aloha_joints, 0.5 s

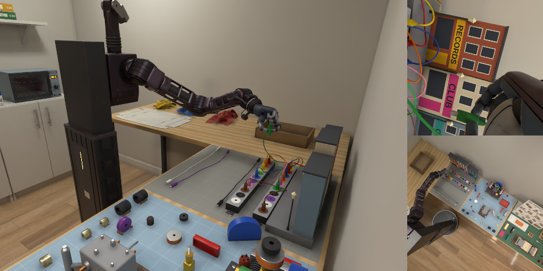R joints 53 22 78 91 -59 -46 -60, 203 -713 200, -70 -48 -53, 52 -85 7, 2, tips 14 28 90, 16 47 92, 6 37 53, -8 36 47, -18 35 43. Torso joints 662. Base. Camera -612 -1045 490, 74 58 -35, 63 -78 3
[0.925, 0.377, 1.357, 1.594, -1.025, -0.798, -1.053, 0.02, 0.014, 0.028, 0.090, 0.016, 0.047, 0.092, 0.006, 0.037, 0.053, -0.008, 0.036, 0.047, -0.018, 0.035, 0.043, 0.662, 0.000, 0.000, 0.000]

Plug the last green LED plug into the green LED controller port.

[0.828, 0.316, 1.437, 1.579, -1.002, -0.710, -0.975, 0.00, 0.015, 0.036, 0.086, 0.017, 0.039, 0.087, 0.006, 0.038, 0.053, -0.008, 0.036, 0.047, -0.018, 0.035, 0.043, 0.662, 0.000, 0.000, 0.000]
